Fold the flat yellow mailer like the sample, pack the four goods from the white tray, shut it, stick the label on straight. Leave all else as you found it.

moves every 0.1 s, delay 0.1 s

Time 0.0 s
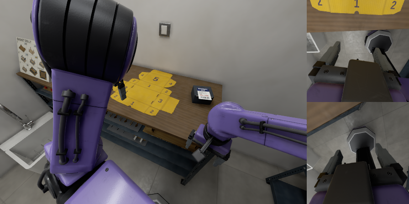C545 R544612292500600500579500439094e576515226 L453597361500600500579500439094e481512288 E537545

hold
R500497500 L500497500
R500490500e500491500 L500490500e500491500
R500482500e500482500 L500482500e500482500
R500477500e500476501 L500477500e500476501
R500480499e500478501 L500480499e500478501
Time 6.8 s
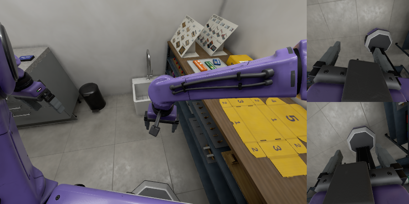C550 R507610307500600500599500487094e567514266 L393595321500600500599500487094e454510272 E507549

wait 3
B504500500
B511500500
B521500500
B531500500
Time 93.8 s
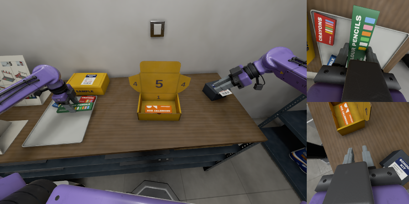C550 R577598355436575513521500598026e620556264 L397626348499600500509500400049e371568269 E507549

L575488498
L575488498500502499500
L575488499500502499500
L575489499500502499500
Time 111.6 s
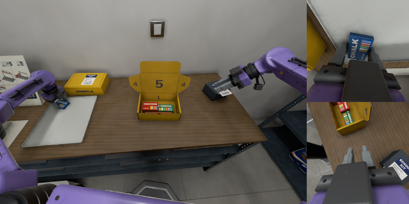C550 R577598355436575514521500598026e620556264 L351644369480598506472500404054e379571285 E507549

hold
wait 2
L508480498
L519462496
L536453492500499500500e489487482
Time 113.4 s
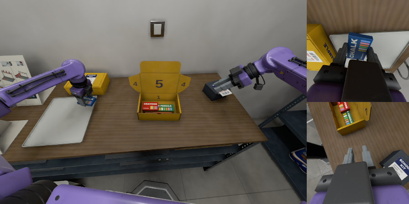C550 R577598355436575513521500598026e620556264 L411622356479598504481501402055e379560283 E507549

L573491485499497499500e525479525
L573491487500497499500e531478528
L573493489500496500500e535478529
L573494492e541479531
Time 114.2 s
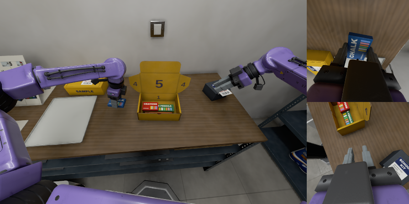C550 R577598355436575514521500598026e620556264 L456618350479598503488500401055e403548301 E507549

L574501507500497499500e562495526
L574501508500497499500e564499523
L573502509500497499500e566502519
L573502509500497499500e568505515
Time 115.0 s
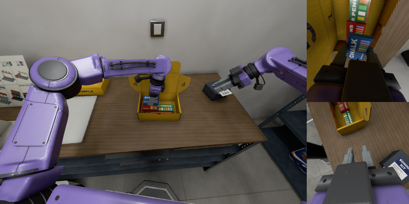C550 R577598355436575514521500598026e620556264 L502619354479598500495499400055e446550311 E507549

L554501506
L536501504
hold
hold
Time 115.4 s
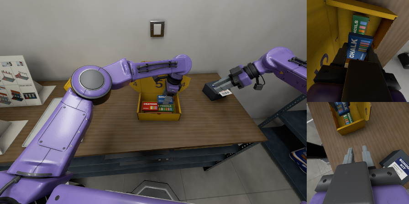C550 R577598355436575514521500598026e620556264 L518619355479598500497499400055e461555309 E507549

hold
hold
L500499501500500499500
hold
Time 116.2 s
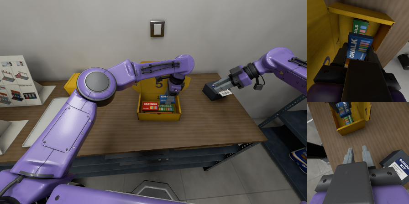C550 R577598356436575514521500598026e620556264 L519621356480598500497500400055e461557310 E507549

L501540499
L500528500
L500518499e500510502
Le499508502
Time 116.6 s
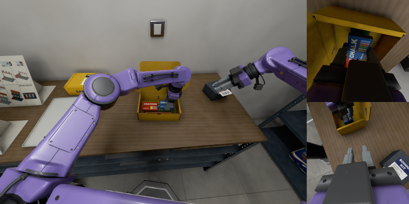C550 R577598355436575513521500598026e620556264 L519634356480598500497500400055e462561310 E507549

L500504500500499500510
hold
hold
L500500499500500500500
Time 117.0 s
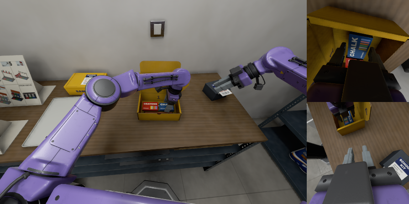C550 R577598355436575514521500598026e620556264 L519635356480598500498500400065e462563311 E507549

hold
hold
hold
R485499511500496500500 L500477500
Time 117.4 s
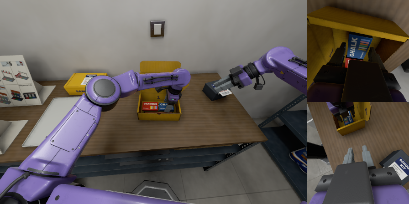C550 R577598355436575514521500598026e620556264 L519635356480598500498500400065e462562311 E507549

R470497522500493500500 L498455500500500500496
R457496533500489500500 L485440500500500497500
R453496539500489500500 L469441500500500494490e455463501
R456498543499489500500 L454451500500500491500
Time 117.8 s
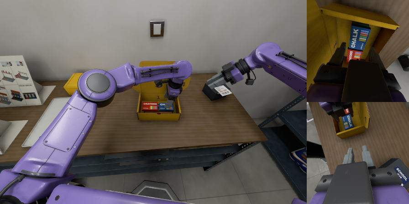C550 R567597364435575507512501599026e610555276 L516621356482598501498500400065e456553310 E507549

R461498544500490500500 L446460499499500488485
R471499534500492500500 L441466499499500487500
R483500520 L437468498499500486495e416487489
R493500508 L435468498499500486500e417495484
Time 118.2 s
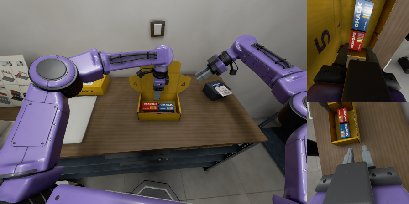C550 R558597375434575500502502600026e592559291 L499609356495600500498500400045e432546309 E507549

L434468497499500486494e420501479
L435468500499500486500e427505476
L435469504499500485493e435508474
L442472518499500484500e452511480
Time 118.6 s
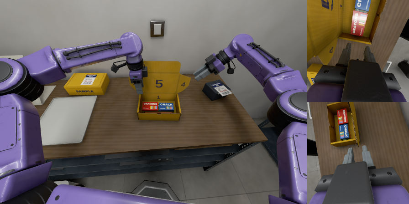C550 R557597376434575500502501600026e591560292 L479599356511599500498500400032e408546303 E507549

L452476535499500483495e472515490
L470482553499500483500e499516506
L487490564499500484500e522516520
L498496554499500489500
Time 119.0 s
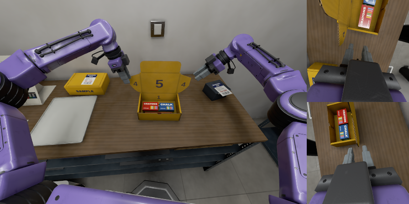C550 R557596376434575501502501600026e591560292 L467592369529596498498499400027e404551302 E507549

L502500534500500493500
hold
L500499503501500499500
hold
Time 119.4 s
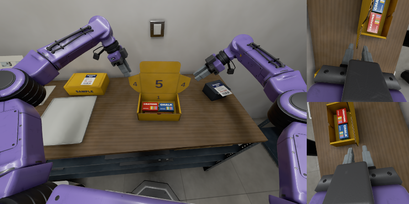C550 R557597376434575500502501600026e591560292 L467592378535594498498499400027e409553306 E507549

hold
hold
hold
hold
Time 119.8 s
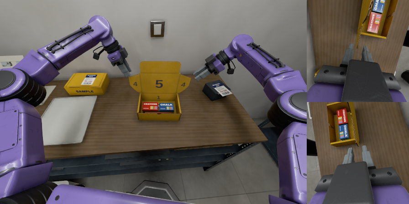C550 R557597376434575500502501600026e591560292 L467592378534594498498499400027e409553306 E507549

L501500499
hold
L501500500
hold
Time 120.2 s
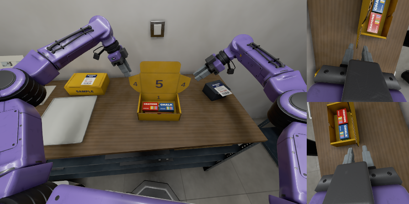C550 R557597376434575500502501600026e591560292 L468592378534594498498499400027e409553306 E507549

hold
hold
R486515500500502500500 L505514500500499500500
R473530500499504500500 L510528500
R467537500499504500500 L512535501499499500500
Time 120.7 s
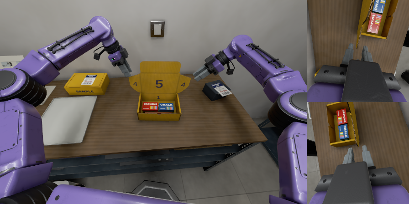C550 R554600376434575501503501600026e592560292 L469595378534594498498499400027e409554306 E507549

R472532500499504500500 L510532501499499500500
R483520500 L507520501
R492510499
hold
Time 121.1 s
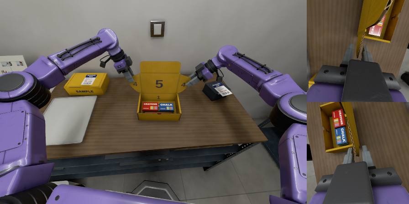C550 R547608376434575503507503600026e593562291 L471603378534594498499498400027e410556307 E507549

hold
hold
R500500500500500500474 L500500500500500500474
hold
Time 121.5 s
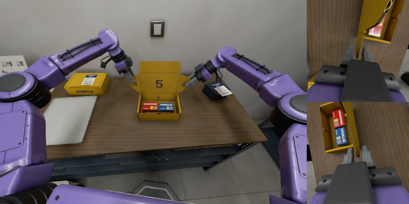C550 R547609376434575503507502600008e593562291 L472603378534594498499498400015e410557307 E507549

R500499500
hold
hold
hold
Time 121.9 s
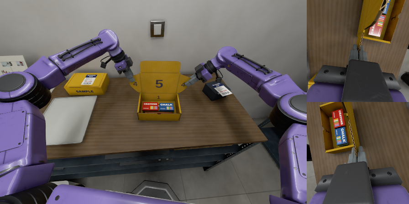C550 R547609376434575503507503600006e593562291 L472603378534594498499498400006e410556307 E507549

hold
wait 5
R500499499e497492500
Re493485500
Re490481500
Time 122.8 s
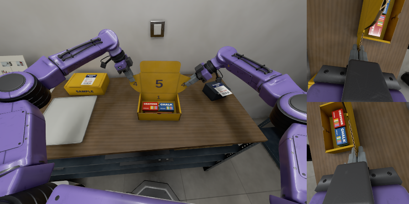C550 R547608376434575503507503600006e592560291 L472603378534594498499498400006e410556307 E507549

Re486479501
Re483479501
R500499500e482481502
Re480482502
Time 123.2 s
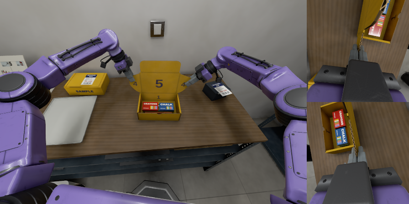C550 R547608375433575503507503600006e588554291 L472603378534594498499498400006e410556307 E507549

Re479484502
Re477485503
R500499499500502498500e480483500 L500500499500497500500
R499499497500509498500e488473492 L500500496500490501500
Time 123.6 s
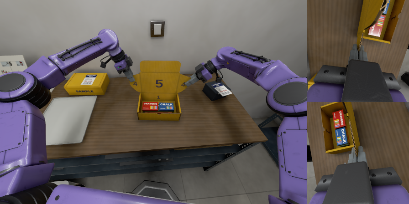C550 R547608376433575503507503600006e582549292 L472603378534594498499498400006e409556307 E507549

R498499494500517498500 L501499494500483501500
R497499491500523498500 L502499491500477501500
R497499489500525498500 L503499490500474501500e485492489
R496499488500526498500 L503499489500473501500e485493489
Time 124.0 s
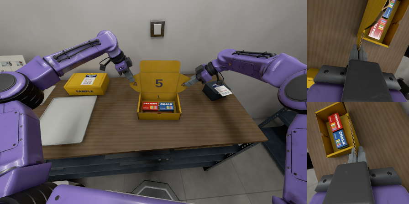C550 R546608374436575516527502596006e582537286 L472603376534594505520498402006e405554304 E507549

R495500488499526498500 L504500489499473501500e489491490
R494500489499526498500 L504500490499474501500e492489491
R494500489499526499500 L505500490499474501500
R493500490500526499500 L506500491500474501500
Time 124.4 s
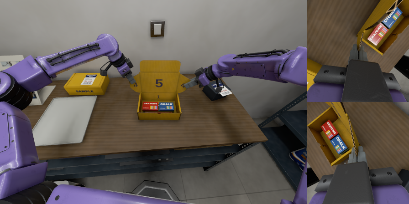C550 R545608371444576533553502585006e579527278 L473603373531594514547498412006e402551301 E507549

R492500490500526499500 L506500491500473501500
R491500490500526499500 L507500491500473501500
R491500491500526499500e474479482 L507500491500473500500
R490500491501526499500e472481483 L508501491501474500500
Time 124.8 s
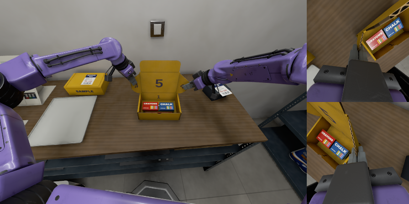C550 R543608368456576548575501566006e574519272 L474603371524594523570499429006e402546299 E507549

R490501491502525499500e471484485 L508501491502474500500e506485496
R489501491502525500500 L508501492503474500500e508485497
R489501492503525500500 L509501492503474500500e511484497
R489501492503526500500 L509501492503474500500e513482497
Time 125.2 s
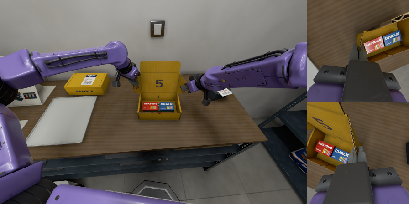C550 R541608366472575560590500543006e565515268 L477603368517594531587500451006e404542298 E507549

R489502493503526500500 L509501493503474499500e516481497
R488502493504525501500 L509502493505474499500e517481497
R488504493506524501500 L509503492506474498500
R489505492509522502500 L509504491509476497500
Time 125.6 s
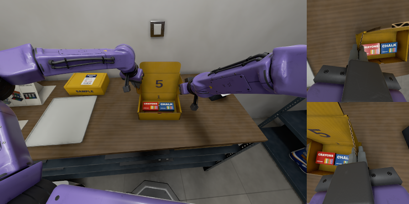C550 R538609364490572569599499516006e556513265 L480604366507592538598501478006e409536297 E507549

R492508490512520502500 L508506489513479497500
R494510488517514502500 L506509487517485498500
R496511488521509501500 L504511485521490498500e508482488
R497512488524504501500 L501514483524495498500e507486490
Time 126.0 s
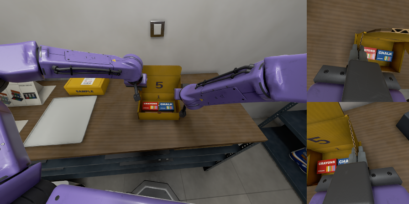C550 R535611361502559581600499497006e562515269 L482606362501584554600501497006e413529294 E507549

R497514488525502501500 L499516483525498498500e507490494
R497515489526500500500 L499517483526499499500e511493500
R498516489526500500500 L500518484526500499500
R498517491526500500500e467535531 L500519485527500499500
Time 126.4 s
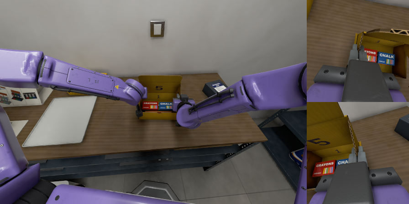C550 R535616358503535594600500496006e558522277 L481611357500567575600500499006e416527293 E507549

R498516492524500500500e474538531 L501518487524500498500
R499511494 L502513491517500498500
R500506496509500500500
R500501498 L502502498504501499500
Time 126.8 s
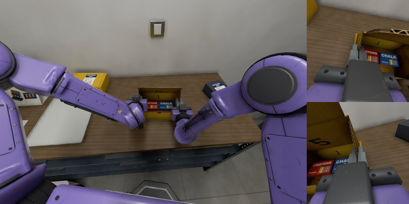C550 R535620355503515599600501497006e551532285 L481615354501550587600499499006e422529296 E507549

hold
hold
hold
L500501500500500500511
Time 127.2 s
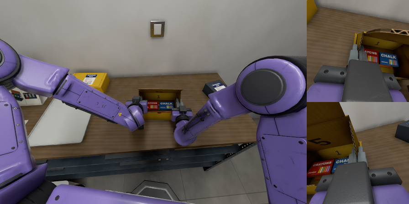C550 R535620355503514599600501496006e551532285 L482616354502548587600498499006e422529297 E507549

L500500500
hold
L499493489
L499485475
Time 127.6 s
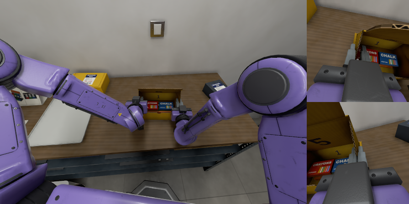C550 R534620355503514599600501497006e552532285 L482615353502548587600498499017e422529297 E507549

L490478473496501504500
L477474484491504508500
L472476497488509511500
L475480505487514511500
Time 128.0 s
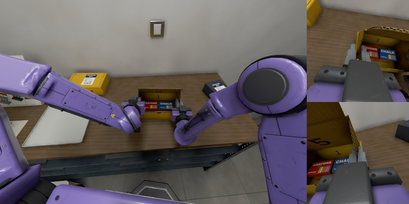C550 R534620355503514599600501497006e551532285 L476608348501554584600505495017e413524288 E507549

L483483508488518510500
L489483510489520509503
L493482511489521509500e464511478
L494481511489521509500e466517485
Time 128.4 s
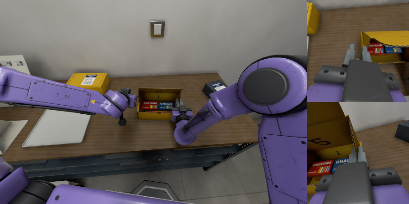C550 R534620355503514599600501497006e552532285 L472603350511565575596513474020e400525279 E507549

L494481512489521509500e472518490
L494481512489521509503e479515493
L496481512490521509500
L498481511490521510503
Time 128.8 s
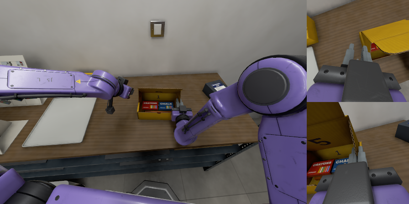C550 R535620355503514599600501497006e552532285 L470597354520575563586517452023e392530276 E507549

L501482510490521510500
L504483509489521510508
L509484508488521510500
L514483507488521510508
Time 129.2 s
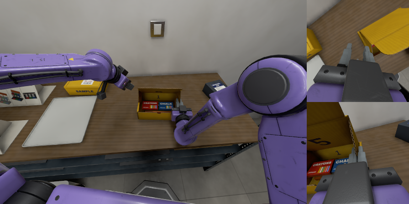C550 R535620355503514599600501497006e552532285 L471592357524584549571519433034e393531278 E507549

L520483505488520510500
L526484504489520510508
L530485502489520510500
L532486502489520510508
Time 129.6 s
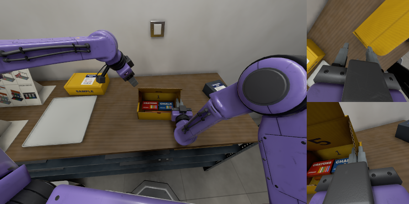C550 R535620355503514599600501497006e552532285 L478587359523592533553517417050e402529286 E507549

L533488501488520510500
L533490501488519511505
L535494500488519511500e548503527
L537497499489519510504
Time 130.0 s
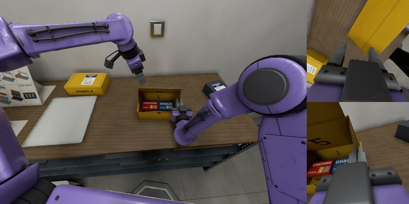C550 R535620355503514599600501497006e551532285 L488583359517597516532510406063e416528294 E507549

L539502498489520510500
L540507497489520510505
L541511497489520511500
L541514496489519511500
